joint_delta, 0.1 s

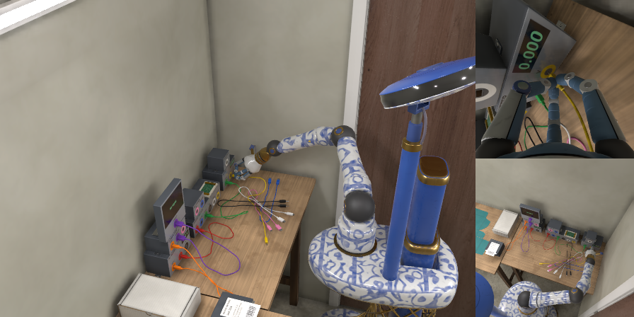R joints 82 69 60 85 124 -18 -10, 608 -408 875, 73 -7 -68, -68 6 -73, 2, tips 0 -4 143, 11 4 146, -10 4 146. Torso joints 508. Base. Camera 140 1453 2189, 20 -82 -54, -98 -21 -4

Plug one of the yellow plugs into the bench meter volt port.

R495504501493500499499505t500501500i474493483m526495483 B500500500
